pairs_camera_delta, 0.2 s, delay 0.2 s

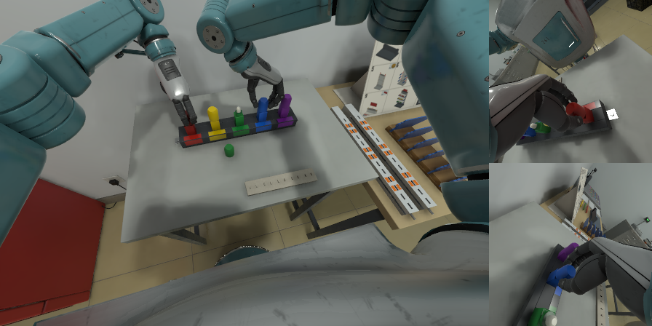R 54 -177 481, -1 50 87, 100 -8 5, 26, tips 14 27 124, 25 68 125, 7 68 125. L -164 -130 453, 0 50 87, -57 -72 41, 26, tips 15 -25 124, 24 -67 125, 6 -66 125. Base. Camera 423, 0 -50 -87

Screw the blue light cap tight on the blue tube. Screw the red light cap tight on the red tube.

R: position x=+1 y=+0 z=+0 rotation rx=+0.0 ry=-14.2 rz=-24.9 grip=+6 thumb thumb_x=+0 thumb_y=-3 thumb_z=+0 index index_x=+0 index_y=+3 index_z=+0 middle middle_x=+0 middle_y=+2 middle_z=+0 | L: position x=+0 y=+0 z=+0 rotation rx=+0.5 ry=-3.6 rz=-6.2 grip=+8 thumb thumb_x=+0 thumb_y=+4 thumb_z=+0 index index_x=+0 index_y=-4 index_z=+0 middle middle_x=+1 middle_y=-5 middle_z=+0
